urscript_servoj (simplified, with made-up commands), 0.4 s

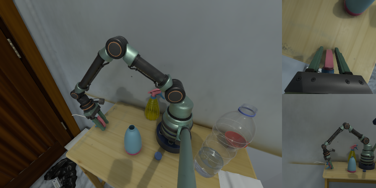R joints -15 48 89 65 -1, 369 100 27, -37 -10 -92, -28 96 1, 40. Camera 16 380 524, 33 -75 -57, -91 -41 0
servoj([-0.2654, 0.8461, 1.5520, 1.1336, -0.0169])
rq_move(128)

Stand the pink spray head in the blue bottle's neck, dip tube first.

servoj([-0.2643, 0.5749, 1.9928, 0.5415, -0.0095])
